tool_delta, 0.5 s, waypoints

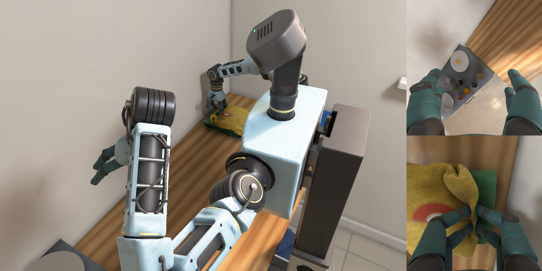R 32 923 1321, 0 100 -1, -87 0 50, 1, tips 18 -10 128, 19 7 127, -19 8 128, -19 -8 128. L -185 496 476, -39 91 16, 92 37 16, 112, tips 19 66 131, 19 -66 131, -19 -66 131, -19 67 131. Base. Camera 987, -3 63 77, 100 4 0

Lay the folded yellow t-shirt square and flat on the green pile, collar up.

R500507501499499501499t501524486i500467474m500466473r500536472 L500500500t500500500i500500500m500501500r500500500 B500500500
